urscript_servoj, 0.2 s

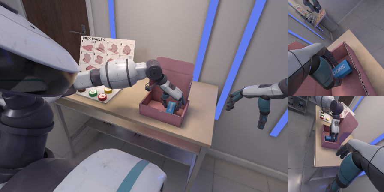R joints 81 71 -28 100 103 -83 -35, 677 -442 1006, -1 0 -100, 52 85 0, 110, tips 21 -8 153, 30 123 154, 6 123 155. L joints 104 22 -73 90 76 -62 -25, 785 -124 859, 21 3 -98, -11 99 1, 35, tips 21 -29 153, 30 -84 155, 6 -86 154. Torso joints 352. Base. Camera 43 -249 1445, 76 30 -58, 39 -92 4
servoj([1.4137, 1.2341, -0.4972, 1.7366, 1.7918, -1.4507, -0.6138]) # right
rq_move(18) # right
set_thumb([0.021, -0.008, 0.153]) # right
set_index([0.030, 0.123, 0.154]) # right
set_middle([0.006, 0.123, 0.155]) # right
servoj([1.8153, 0.3917, -1.2683, 1.5736, 1.3187, -1.0739, -0.4312]) # left
rq_move(180) # left
set_thumb([0.021, -0.029, 0.153]) # left
set_index([0.030, -0.084, 0.155]) # left
set_middle([0.006, -0.086, 0.154]) # left
set_torso([0.352])
set_base([0.000, 0.000, 0.0000])

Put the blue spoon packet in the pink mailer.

servoj([1.4114, 1.2367, -0.4954, 1.7382, 1.7945, -1.4483, -0.6145]) # right
rq_move(20) # right
set_index([0.030, 0.122, 0.155]) # right
set_middle([0.006, 0.122, 0.155]) # right
servoj([1.7913, 0.3931, -1.2776, 1.5591, 1.3012, -1.0407, -0.4513]) # left
rq_move(211) # left
set_thumb([0.022, -0.042, 0.151]) # left
set_index([0.030, -0.076, 0.153]) # left
set_middle([0.006, -0.082, 0.153]) # left
set_base([0.000, 0.000, -0.0002])
